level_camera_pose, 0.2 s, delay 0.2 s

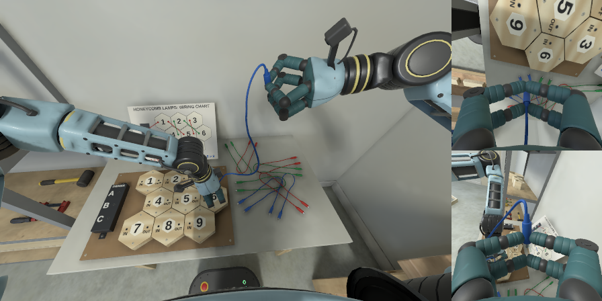R 74 150 296, -93 30 21, 12 -30 95, 5, tips 19 -10 108, 19 11 108, -19 5 107, -19 -5 107. L -35 477 236, 22 97 7, -31 0 95, 0, tips 19 4 110, 19 -6 110, -19 -9 108, -19 9 108. Base. Head -5 48. Camera 671, 0 74 67, 100 0 0
R518537324407530521512470595005t500500500i500500500m500500500r500500500 L491619309522597507469500595000t500500500i500500500m500500500r500500500 B500500500 E500500

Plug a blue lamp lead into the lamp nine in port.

R525568329407529521512470595000t500506495i500490492m500491492r500509493 L467630295517598514436500577000t500494496i500509494m500506496r500494496
